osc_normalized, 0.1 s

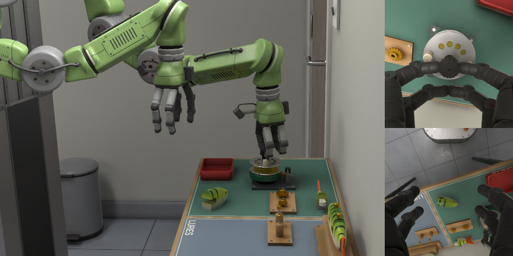R 393 -17 975, 0 0 -100, 0 100 0, 85, tips 18 -51 147, 18 51 147, -18 51 147, -18 -51 147. L 583 154 857, 6 4 -100, -52 86 0, 20, tips 18 18 130, 18 -18 130, -18 -7 127, -18 6 127. Base. Camera 1023 -1315 1359, -40 88 -27, 92 40 -4

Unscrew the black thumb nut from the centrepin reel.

[0.000, 0.000, 0.000, 0.000, 0.000, 0.000, -0.36, 0.000, 0.000, 0.000, 0.000, 0.000, 0.000, 0.000, 0.000, 0.000, 0.000, 0.000, 0.000, -0.022, 0.015, 0.000, -0.004, 0.000, 0.367, 0.91, 0.000, 0.000, 0.000, 0.000, 0.000, 0.000, 0.000, 0.000, 0.000, 0.000, 0.000, 0.000, 0.000, 0.000, 0.000]
